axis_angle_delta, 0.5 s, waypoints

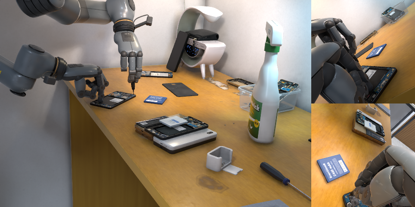R 571 -168 63, 1 0 -100, -48 -88 0, 0, tips 20 39 122, 24 53 124, 6 55 124, -14 43 56. L 465 -154 16, 46 -13 -88, -85 23 -48, 0, tips 23 -44 81, 23 -39 120, 6 -44 75, -13 -40 67. Base. Camera -174 -1048 377, 65 68 -32, 73 -68 4

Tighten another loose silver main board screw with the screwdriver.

right position: -0.1 0.0 -0.4; rotation: 0.05 0.39 -0.92 1.1; thumb: -0.1 2.1 -1.0; index: -0.1 -1.0 -0.4; middle: 0.0 -1.4 -0.8; ring: 0.0 -0.1 0.0
left position: 0.1 0.2 -0.8; rotation: 0.72 0.64 -0.27 0.9; thumb: 0.1 0.1 0.0; index: 0.0 0.4 -0.2; middle: 0.0 0.0 0.1; ring: 0.0 0.0 0.0
base: 0.0 0.0 0.0
